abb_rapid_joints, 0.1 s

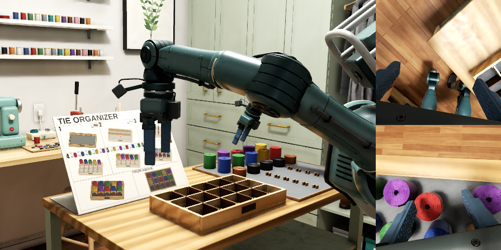R joints 76 84 -63 58 -95 76 -8, 436 -718 105, 40 -14 -91, -33 -94 0, 68. L joints 125 27 -112 69 -60 97 -142, 533 183 242, 0 0 -100, 0 -100 0, 110. Torso joints 269. Base. Camera 289 1025 443, 21 -97 -16, -98 -21 2
T_ROB_R: MoveAbsJ [76.1,84.2,-62.8,58.1,-95.1,75.9,-7.8], vmax, fine, tool0;
T_ROB_R: g_MoveTo 68.3;
T_ROB_L: MoveAbsJ [125.0,26.6,-111.8,68.6,-59.7,97.1,-142.0], vmax, fine, tool0;
T_ROB_L: g_MoveTo 110.0;
Set_torso [269.5];
Set_base [0.0,0.0,0.0];

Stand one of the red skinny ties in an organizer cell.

T_ROB_R: MoveAbsJ [76.3,84.3,-61.8,57.6,-91.9,77.5,-16.8], vmax, fine, tool0;
Set_base [-0.3,0.0,0.0];
